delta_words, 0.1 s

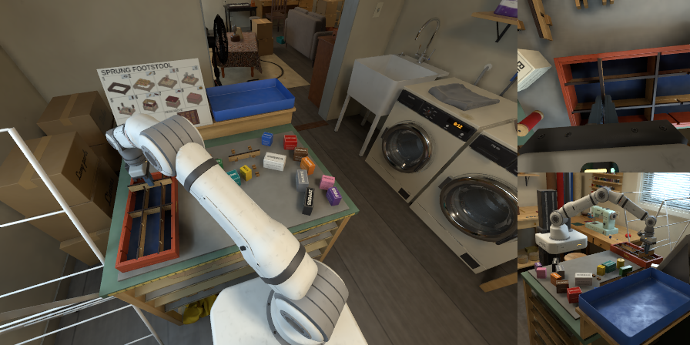R -433 624 528, 1 100 1, 27 0 -96, 4. Base. Camera 715, 0 73 68, 100 0 0

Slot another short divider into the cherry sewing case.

R left 1 down 2 near 1 tipaway 0 close 4 B500500500
